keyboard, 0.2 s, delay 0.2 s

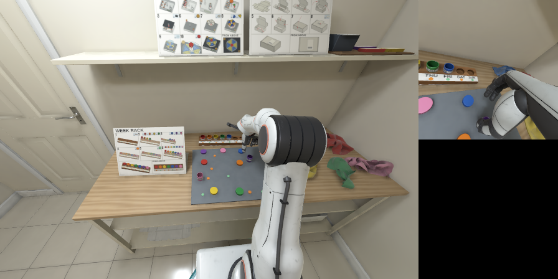R 256 631 702, 0 100 2, 63 -2 78, 62, tips 21 24 177, 34 108 178, 9 108 178, -14 57 93, -30 56 85. Base. Camera 736, 0 63 78, 100 0 0

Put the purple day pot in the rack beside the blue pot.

> d5 f14 s10 x1
